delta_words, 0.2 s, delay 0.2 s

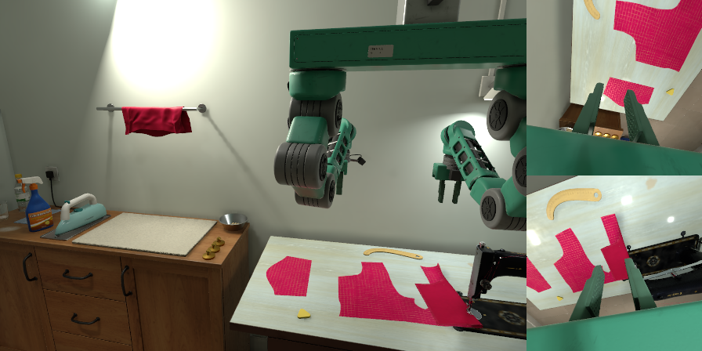R 656 381 1052, 0 100 0, 97 0 -23, 35. L 296 379 1169, 0 100 0, -23 0 -97, 35. Base. Camera 1448, 0 25 97, 100 1 0

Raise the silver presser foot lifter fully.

R left 1 L right 0 B508448500
